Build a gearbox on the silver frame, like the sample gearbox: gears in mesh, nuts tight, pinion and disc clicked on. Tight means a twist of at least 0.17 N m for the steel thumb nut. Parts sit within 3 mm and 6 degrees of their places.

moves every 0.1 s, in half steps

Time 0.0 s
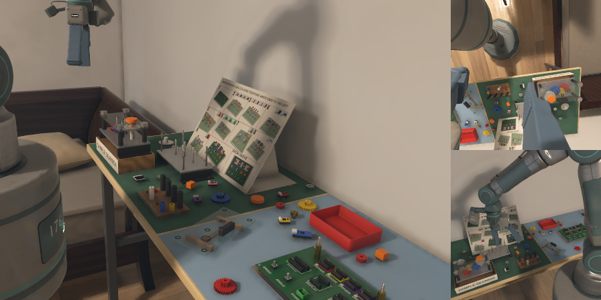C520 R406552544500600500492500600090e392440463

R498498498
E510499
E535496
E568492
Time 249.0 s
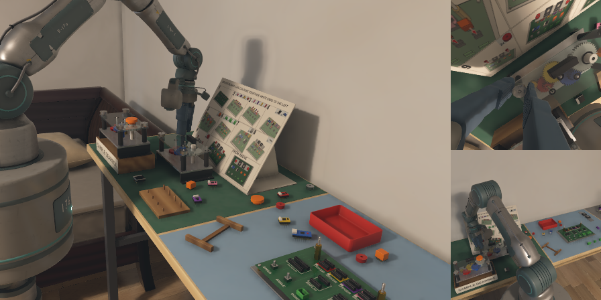C520 R469617602495599487466486407022e421494555

R487496506500608500500
R489496508500610500500
R492496509500610500500
R494496510500610500500
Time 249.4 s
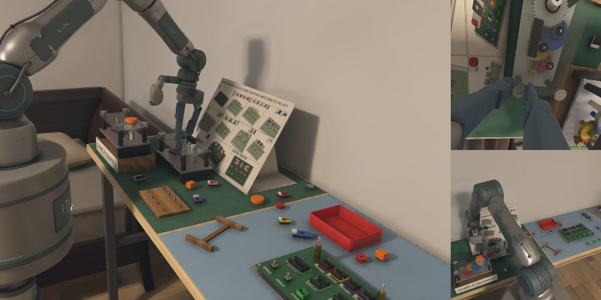C520 R467618604487599494409486460022e423494553

R496496511500610500500
R499496512500610500500
R501496512500608500500
R505496509500608500500
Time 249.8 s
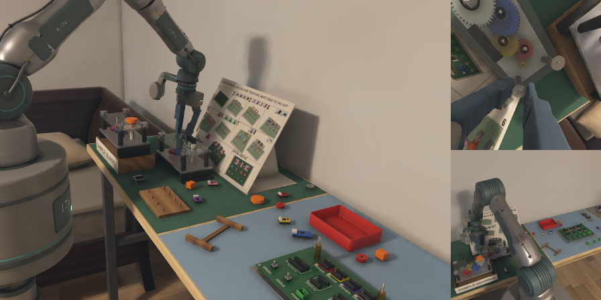C520 R467618606487599506413486547022e423492551

R506496508500610500500
R508496506500610500500
R509496505500610500500
R511496501501610498500
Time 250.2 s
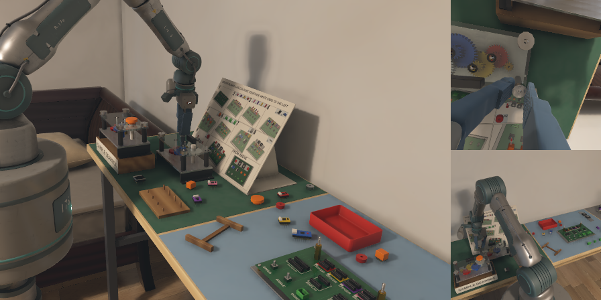C520 R468618608494599513465486592022e421489549

R511496499501606498500
R510496497500590500500
R508496497500568500500
R503496497500538500500
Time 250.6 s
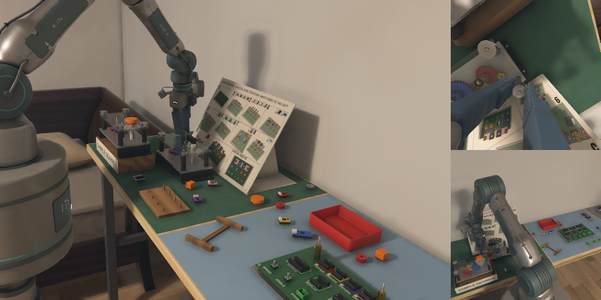C520 R471618608504599513534486593022e419488549

hold
hold
hold
R500496500499494498514
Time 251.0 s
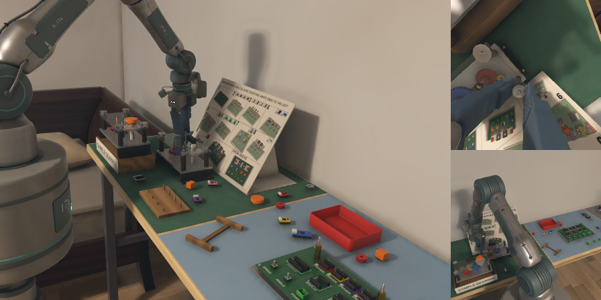C520 R471618608506599513544486589022e419488549

R499494503499486498508
R497494504502462499500
R493494505502436499500
R485498499500410500500
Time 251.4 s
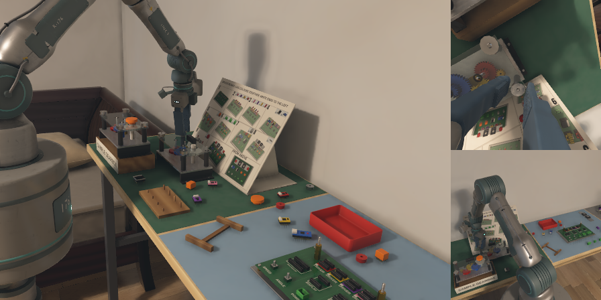C520 R471617609503599514519486597030e419488549

R481498497500394500500
R482496494500388502500
R485496491500386502500
R488496488502384501500
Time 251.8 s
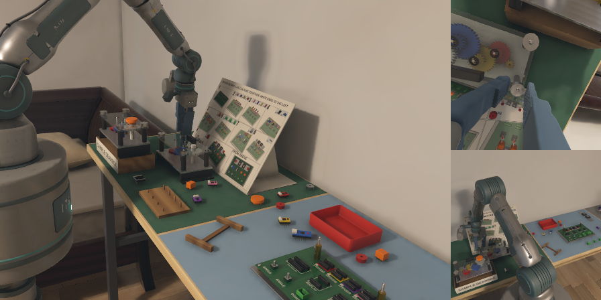C520 R467617608492599511443486581030e421490550

R488498486502384501500
R491498484500386500500
R495498484500386500500
R496496482500386500500
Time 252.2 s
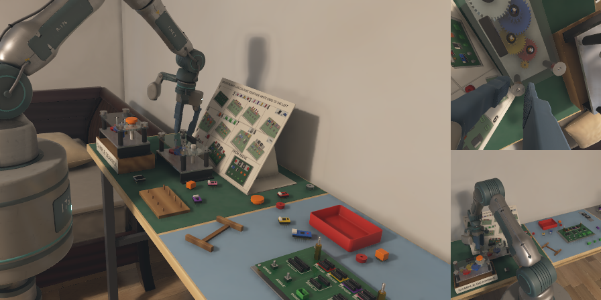C520 R466617606486599502402486511030e423493552

R500496482500386500500
R504498482500386500500
R507498485498386499500
R509496489498386499500
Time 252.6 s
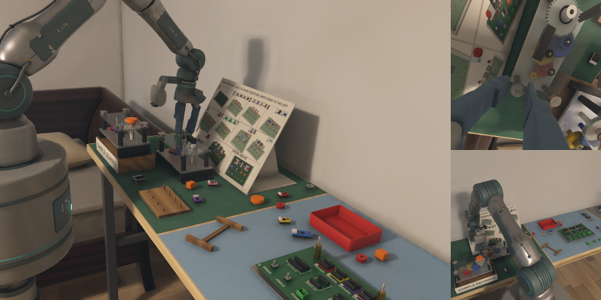C520 R467617602489599491426485434030e422494554

R509496490500386500500
R513498491500386500500
R513498494502388499500
R510496500502406498500
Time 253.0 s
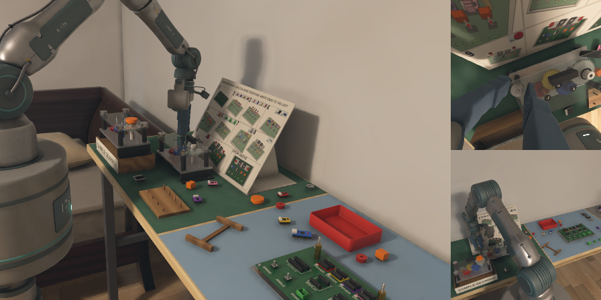C520 R470617601499599486500486401030e420493555

R508496500500430498500
R504498501500462498500
R501498498500486500500
hold
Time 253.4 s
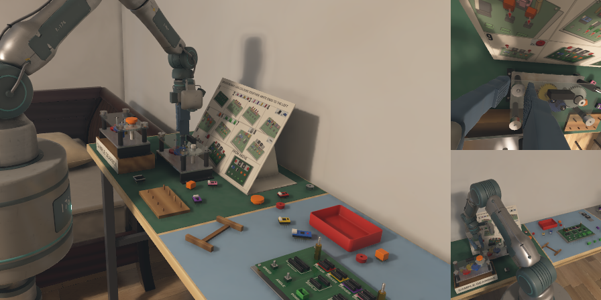C520 R471617601504599486533486407030e419492555

hold
R497498501501502498486
R497498503500504500500
R496498501500516500500
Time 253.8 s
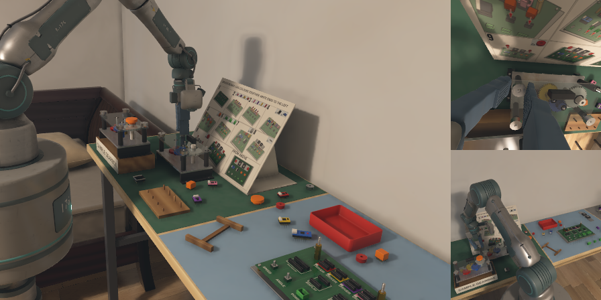C520 R471617602504599486531486406023e419493555

R496498499500534500500
R492498498500558500500
R490498498500576500493
R490498499500594500504
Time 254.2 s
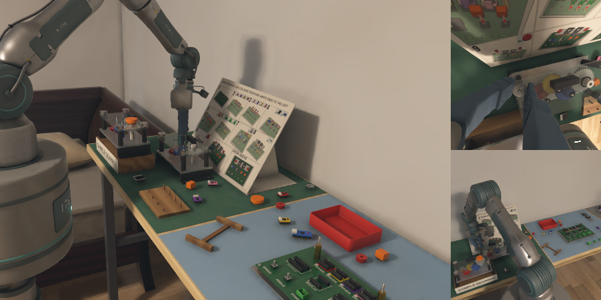C520 R470617602500599485502485401022e420494555

R488498503500604500500
R489498505500610500500
R490498507500610500500
R492498509500610500500
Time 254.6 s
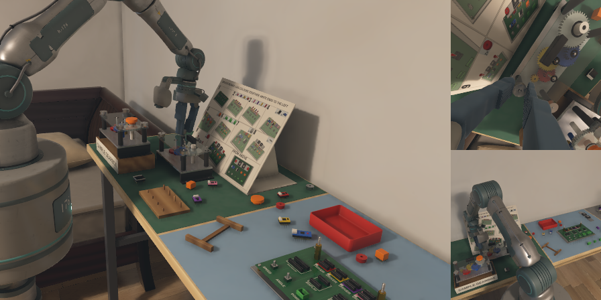C520 R467617603489599490426485434022e422495554

R493498510500612500500
R496498511500612500500
R498498512500610500500
R501498512500610500500
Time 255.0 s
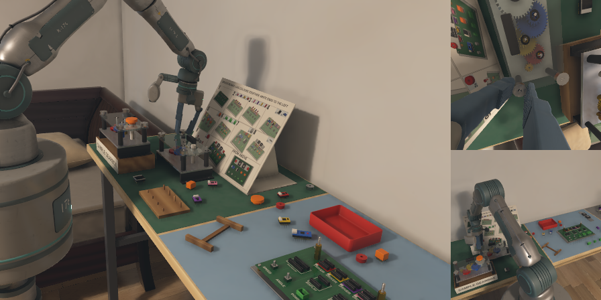C520 R467617605485599501401485509022e423493552

R503498512500610500500
R505498511500610500500
R506498508500610500500
R508498506500610500500
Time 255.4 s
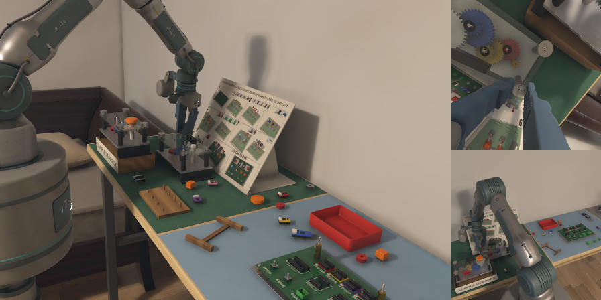C520 R468617607491599511439485578022e422491550

R511498506500610500500
R510498503501610498500
R511498499501608498500
R510498499500590500500
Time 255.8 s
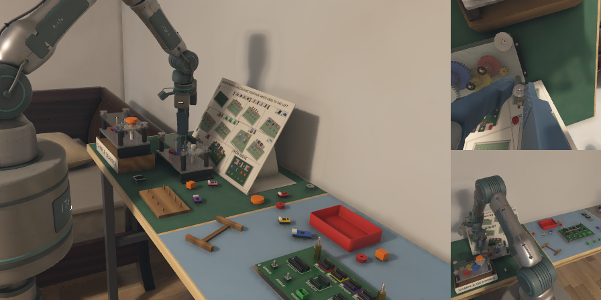C520 R470617608502599514514486598022e420488549

R508498497500568500500
R504498499499538498500
hold
hold
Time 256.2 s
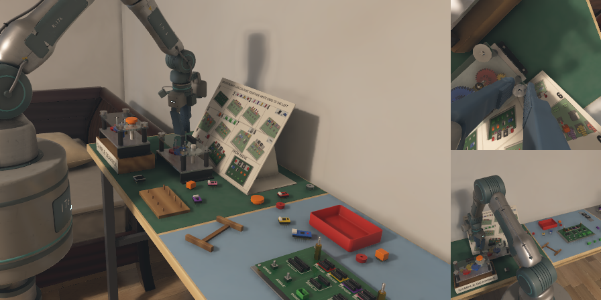C520 R471617608506599512544486589022e419488550

hold
R499498503502494499515
R499498503502484499508
R495498504500460500500
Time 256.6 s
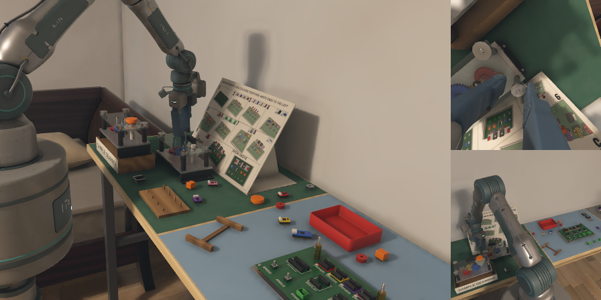C520 R471617609505599513537486592037e419488550

R492498501500436500500
R487498500500412500500
R483496497502394500500
R482496494502386500500
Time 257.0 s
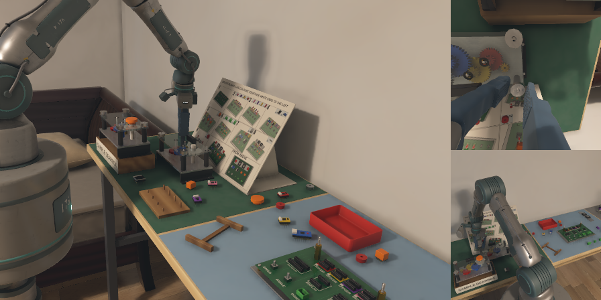C520 R469618609496599514472486595030e420489550

R485496493500384500500
R487498490499386502500
R488498486499386502500
R492496483500386500500
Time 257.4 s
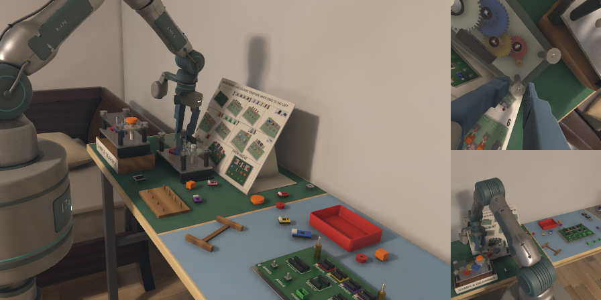C520 R466618607487599506410486542030e422492551

R494496482500386500500
R496498482500386500500
R500498482500384500500
R503496484500384500500
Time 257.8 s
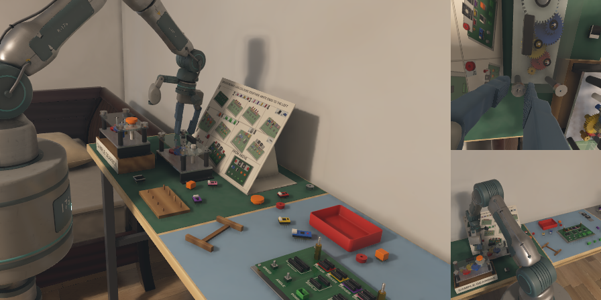C520 R466618603487599495409486460030e423494553

R505496485500386500500
R507498488500386500500
R511498488499386499500
R514496492499386498500
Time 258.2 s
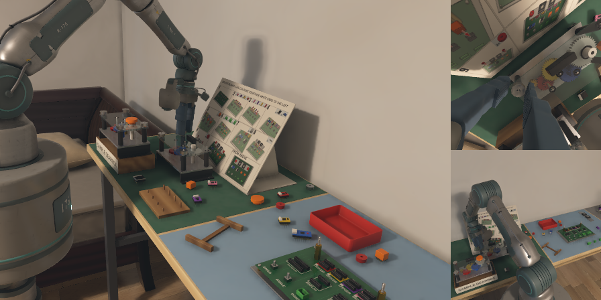C520 R469618601495599486469486406030e421494555

R513496494500390500500
R510496498500406500500
R508498500500430498500
R504498501500462498500
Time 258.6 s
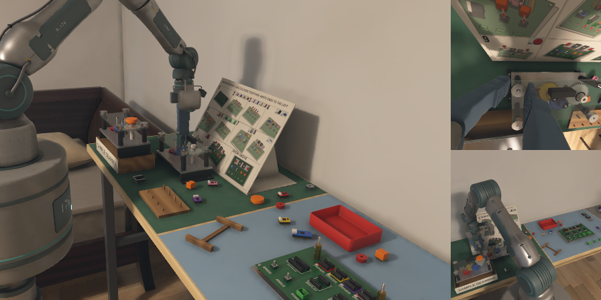C520 R471618601504599486530485406030e419493555

hold
hold
hold
R497496501500500500486
R497496503500502500500
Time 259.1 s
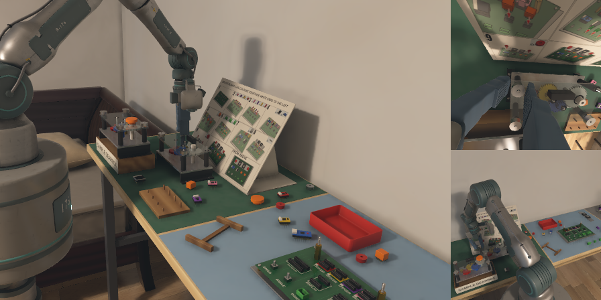C520 R471617602504599486531485406027e419493555

R496498501500514500500
R494498498500532500500
R490498497502552501500
R490498498502570500493
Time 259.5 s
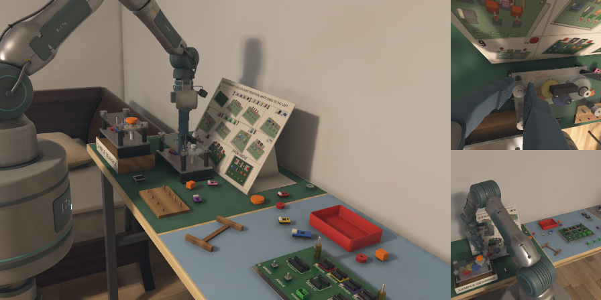C520 R470617602501599485510485402022e420494555

R488498499500586500504
R486498500500596500500
R486498503500600500500
R487498505500602500500
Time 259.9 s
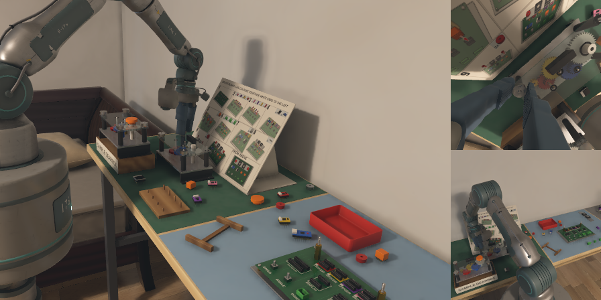C520 R468618602492599488446486417022e422495555

R488498508500602500500
R490498510500602500500
R492498511500600500500
R495498511500600500500
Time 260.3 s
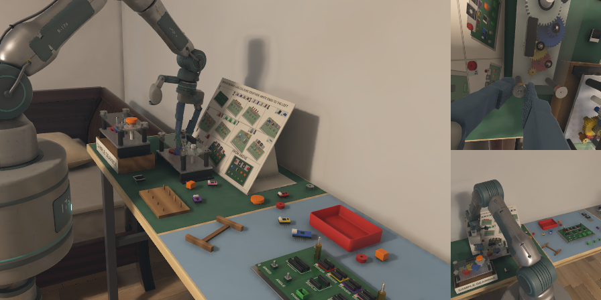C520 R467618604486599496404486476022e423494553

R497498512500600500500
R499498512500598500500
R501498510502584500500
R502498508502564499500
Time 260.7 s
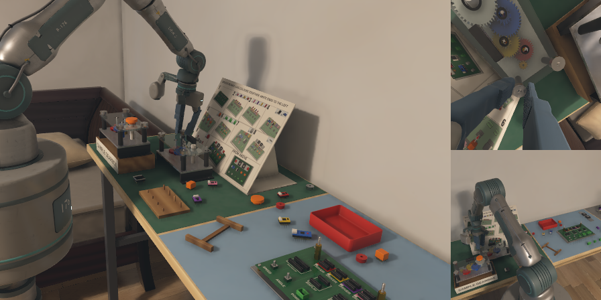C520 R467618606487599506411486543022e423492551

R500498504502534499500
R499498503
hold
hold
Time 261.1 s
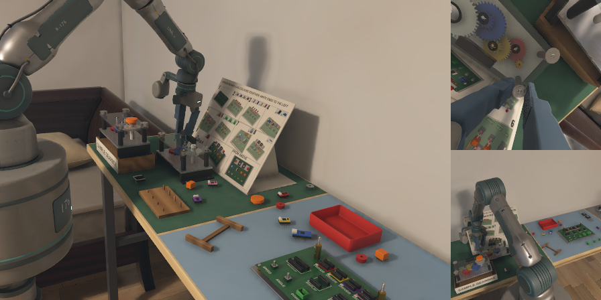C520 R467618607488599508419486557022e423492551

R499498503500512500492
R501498504500526500500
R501498504502530499500
R503498503502530499500
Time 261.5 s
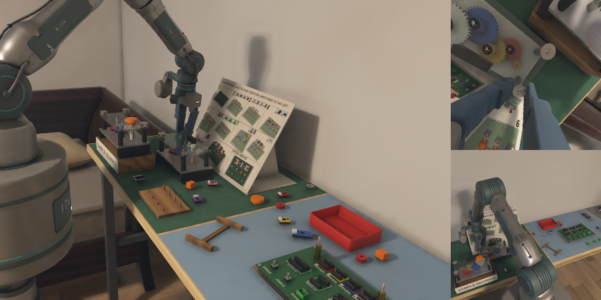C520 R467618607489599509426486566022e422491550

R503498503501530499500
R503498503501530499500
R503498503501530498500
R503498502501532498500
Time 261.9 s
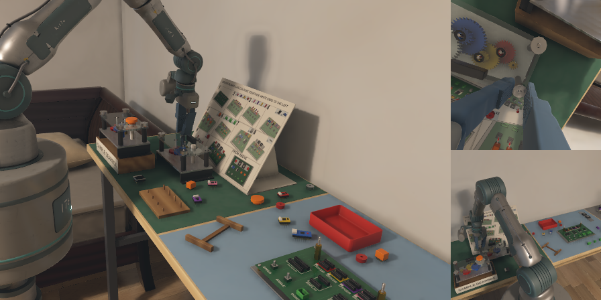C520 R468618607491599511443486581022e422490550

R503498502501532498500
R503498502500530500500
R504498502502526501500
R502498501503520499500
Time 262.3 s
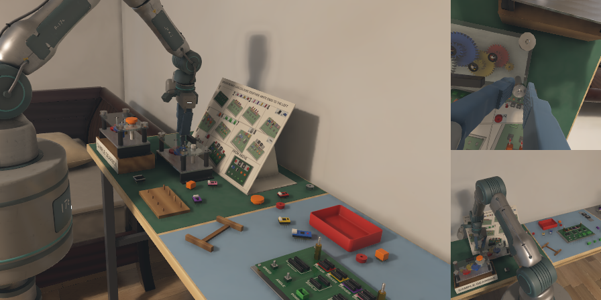C520 R468618608494599513464486592022e421490549

R502498501501512498500
R500498500501506498500
R500498500500504500500
R500498500500504500500
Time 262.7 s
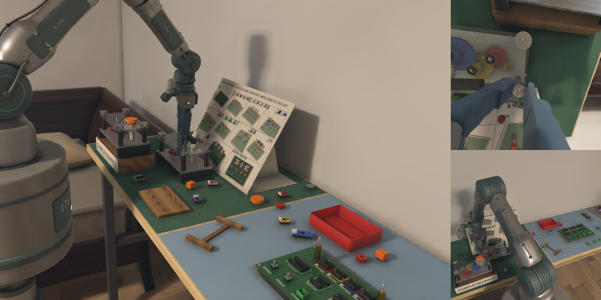C520 R469618608495599513470486594022e421490549

hold
R500498500503504499500
hold
hold
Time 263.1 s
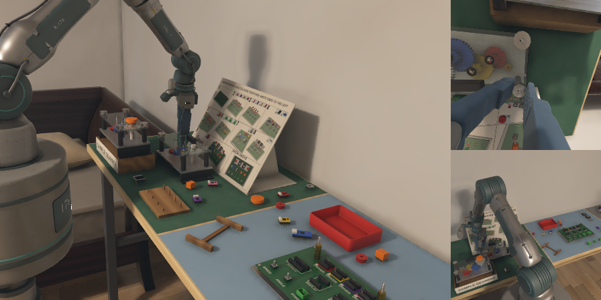C520 R469618608496599514472486595022e421489549

R499498498500500500500
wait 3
R499496498500500500514
R499496498500500500508
hold
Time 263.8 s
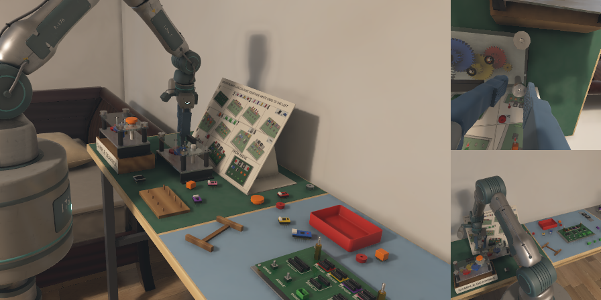C520 R469618608495599514472486595034e421489549

R499498498
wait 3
R498496499
hold
R500496500
hold
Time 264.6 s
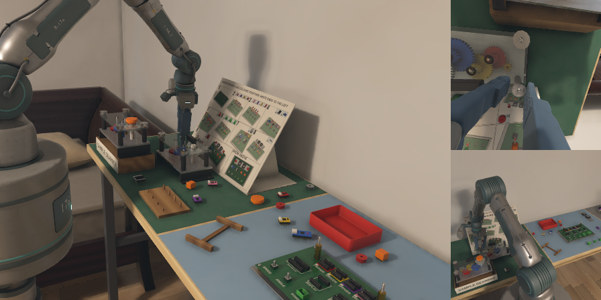C520 R469617608495599514472486595030e421490549

R498498499
hold
hold
R499484498
R499468496
